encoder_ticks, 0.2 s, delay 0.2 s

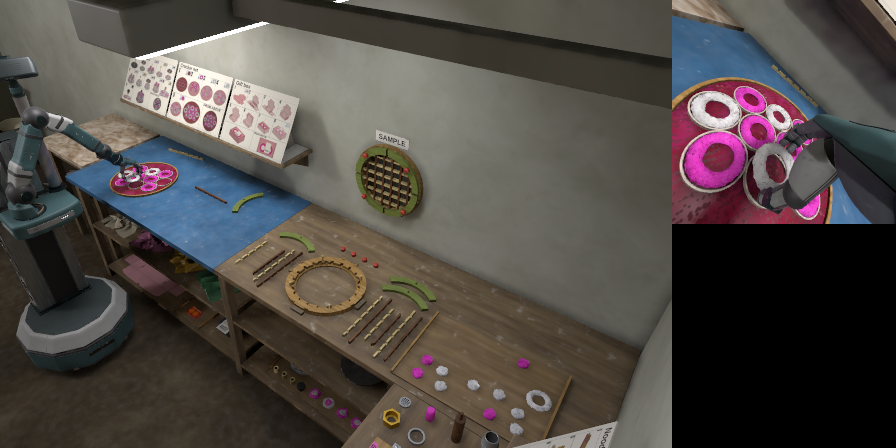R joints -95 25 119 0 0, -1 527 60, 0 0 -100, -8 100 0, 66, tips 15 7 124, 24 88 126, 7 88 125. Torso joints 514. Base. Camera 2343 -434 1393, -54 60 -59, 75 66 -1
968,2328,3399,2044,2051,66,15,7,124,24,88,126,7,88,125,514,0,0,2048

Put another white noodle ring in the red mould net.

977,2365,3396,2012,2048,52,15,17,124,24,85,126,6,83,124,514,0,0,2048
